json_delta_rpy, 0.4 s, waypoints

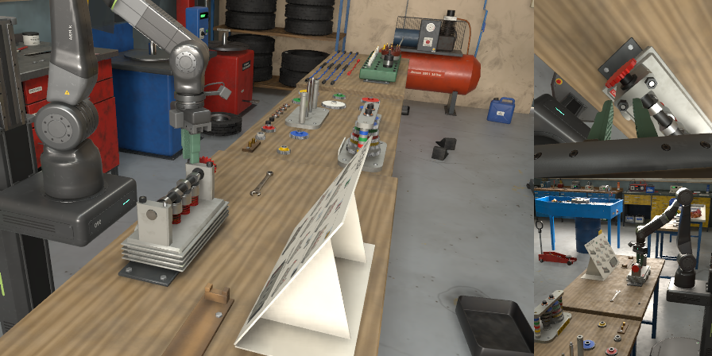R 384 12 983, 1 0 -100, 80 -60 0, 26. Base. Camera 840 -980 1400, -24 89 -40, 96 28 5

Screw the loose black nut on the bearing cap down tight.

{"arm": {"position": {"x": 19.8, "y": -0.5, "z": 16.1}, "rotation": {"roll": -0.1, "pitch": 0.4, "yaw": 9.3}}, "base": {"forward": 0.1, "left": 0.1, "turn_left": 0.0}}
